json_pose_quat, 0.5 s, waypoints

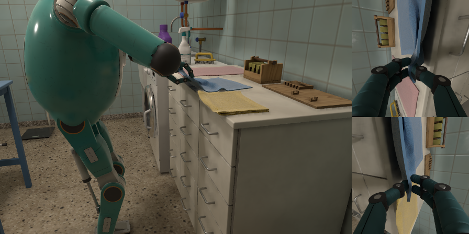R 407 -108 928, 90 0 -44, 44 0 90, 0, tips 0 -9 147, 12 8 148, -12 8 147. L 410 97 931, 89 0 -45, -45 0 -89, 0, tips 0 7 147, 12 -6 148, -12 -5 147. Base. Camera 129 -1150 1133, 20 92 -34, 98 -21 -1
{"right": {"position": [0.407, -0.108, 0.928], "rotation": [0.375, 0.600, 0.600, 0.373], "gripper": 0.000, "thumb": [0.000, -0.009, 0.147], "index": [0.012, 0.008, 0.148], "middle": [-0.012, 0.008, 0.147]}, "left": {"position": [0.410, 0.097, 0.931], "rotation": [0.370, -0.601, 0.603, -0.371], "gripper": 0.000, "thumb": [0.000, 0.007, 0.147], "index": [0.012, -0.006, 0.148], "middle": [-0.012, -0.005, 0.147]}, "base": [0.000, 0.000, 0.000]}

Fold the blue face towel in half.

{"right": {"position": [0.405, -0.108, 0.981], "rotation": [0.291, 0.646, 0.644, 0.287], "thumb": [0.000, 0.007, 0.139], "index": [0.012, -0.005, 0.142], "middle": [-0.012, -0.004, 0.142]}, "left": {"position": [0.407, 0.097, 0.984], "rotation": [0.283, -0.647, 0.648, -0.286], "thumb": [0.000, -0.010, 0.138], "index": [0.012, 0.007, 0.142], "middle": [-0.012, 0.007, 0.141]}}
